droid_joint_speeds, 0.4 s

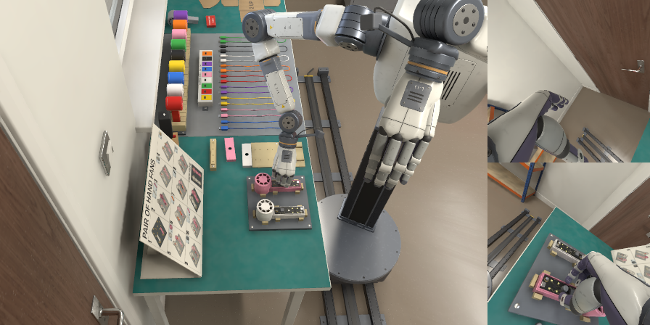R joints -36 64 -34 115 -29 -28 77, 230 -301 58, 0 -1 -100, 96 29 0, 9, tips 15 30 124, 16 64 125, 6 44 74, -10 40 66, -21 39 59. L joints 126 -3 -82 49 -95 95 -128, 597 -68 773, 0 0 -100, -100 0 0, 96, tips 15 12 123, 21 -106 124, 4 -106 125, -13 -107 122, -28 -104 102. Torso joints 876. Base. Camera 1110 -102 1342, -55 -23 -80, -41 91 2

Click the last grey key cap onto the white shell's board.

[-0.19, -0.04, 0.06, 0.19, -0.15, -0.47, 0.45, 0.87, 0.000, -0.003, 0.000, -0.002, 0.003, 0.000, 0.000, 0.000, 0.000, 0.000, 0.000, 0.000, 0.000, 0.000, 0.000, 0.00, 0.00, 0.00, 0.00, 0.00, 0.00, 0.00, 0.00, 0.000, 0.000, 0.000, 0.000, 0.000, 0.000, 0.000, 0.000, 0.000, 0.000, 0.000, 0.000, 0.000, 0.000, 0.000, -0.001, 0.000, 0.000, 0.000]
